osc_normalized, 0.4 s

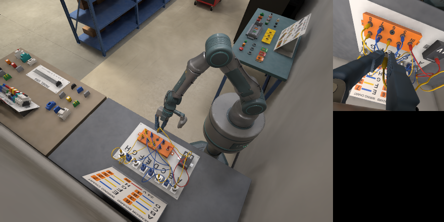R -43 -498 186, 28 -36 -89, 71 70 -6, 12. Base. Camera 493 -655 1254, -52 18 -84, 25 97 5

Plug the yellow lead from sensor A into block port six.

[-0.034, -0.008, -0.496, 0.140, -0.059, -0.013, 1.00, 0.000, 0.000, 0.000]
